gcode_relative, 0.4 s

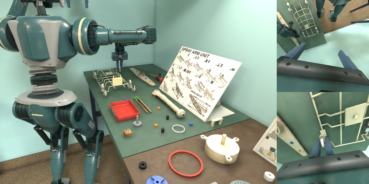R 437 -258 73, 22 12 -97, -51 86 -1, 15. L 351 -27 493, 0 2 -100, -1 100 2, 110. Base. Camera -817 -623 466, 89 16 -42, 17 -98 0

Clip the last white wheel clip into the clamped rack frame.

T1 G91 G1 X0.2 Y6.2 Z-9.5 A0.0 B0.0 C2.7 S0.0
